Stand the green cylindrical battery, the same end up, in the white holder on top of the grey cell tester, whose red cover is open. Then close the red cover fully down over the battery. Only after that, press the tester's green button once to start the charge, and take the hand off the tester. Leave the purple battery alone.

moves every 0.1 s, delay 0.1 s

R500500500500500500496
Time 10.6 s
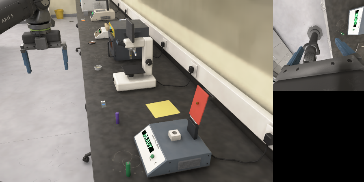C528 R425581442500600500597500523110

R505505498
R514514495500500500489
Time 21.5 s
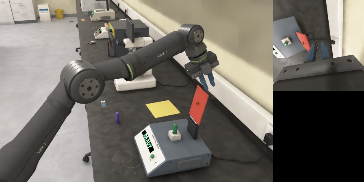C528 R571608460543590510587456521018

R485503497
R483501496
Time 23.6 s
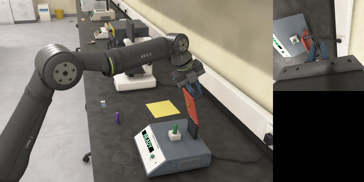C528 R559614457543590510587456521018

R500500500
hold
hold
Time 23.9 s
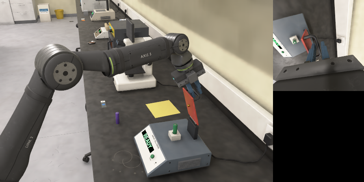C528 R559614457543590510587456521018

hold
hold
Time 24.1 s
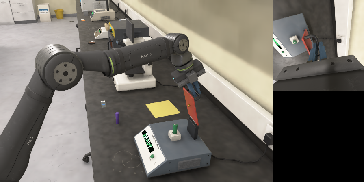C528 R559614457543590510587456521009

R499500500500500500497
R496500499
R492500498499499501500
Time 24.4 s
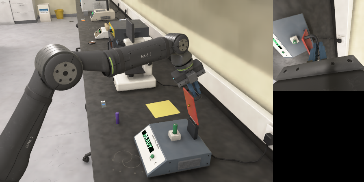C528 R559614457543590510587456520009

R486500497499499502500
R481502496499499502500
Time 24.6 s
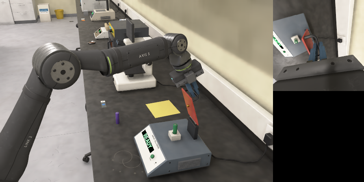C528 R557614457542590510588457520009

R477504495499499502500
R474507494499499503500
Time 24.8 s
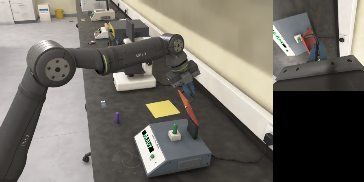C528 R552615456541591510588458521009

R472511493498499503505
R472515493498499503500
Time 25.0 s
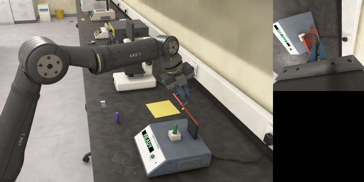C528 R547616454539592511589460521009

R473519493
R475522494498500503500
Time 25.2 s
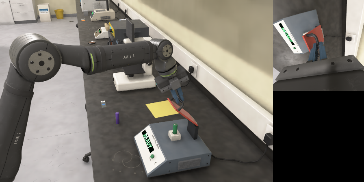C528 R541620453537592510590461521009

R478524495498500503500
R482524495
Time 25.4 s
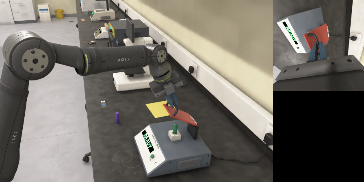C528 R536625452536593509591463521009

R487522496499499502500
R490518497
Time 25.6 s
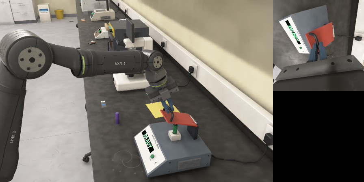C528 R532630451535593509591464521009

R493515498
R496511499
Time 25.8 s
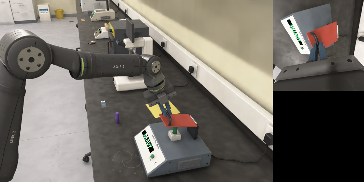C528 R530634450534594509591465521009

R497508499
R498506499499500501500
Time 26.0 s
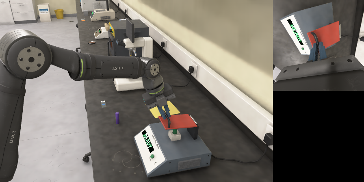C528 R530636450534594509591465521009

R499504499
R499503500
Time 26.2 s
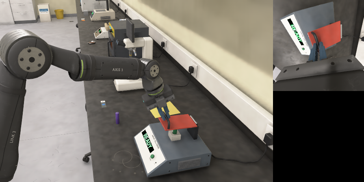C528 R529637450533594508591466521009

R500502500
R500503500
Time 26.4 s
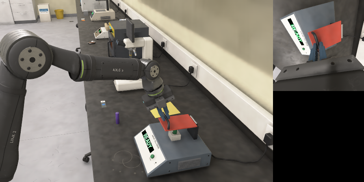C528 R529637450533594508591466521009

hold
R500502500
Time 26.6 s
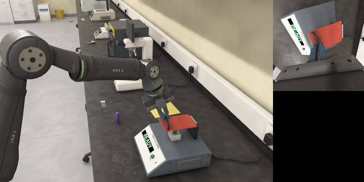C528 R529638450533594508592466521009

R500503500
R499503500
hold
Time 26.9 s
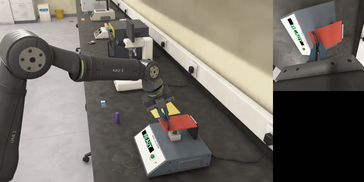C528 R529638450533594508591466521009

hold
R499504500500499500515
R499505500
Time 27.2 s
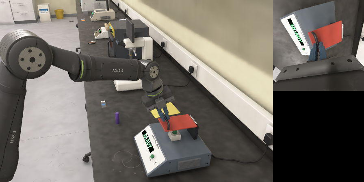C528 R529638450534594508591465521009

hold
R499505500499500501500
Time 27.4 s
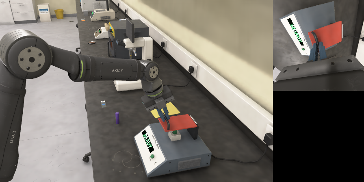C528 R529638450534594509591465522009

hold
hold
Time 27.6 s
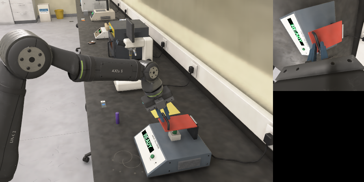C528 R529639450534594508591465522024

hold
hold
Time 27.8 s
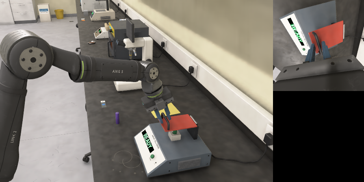C528 R529639450533594508591466522024

R496489498
R492479497
R487479494
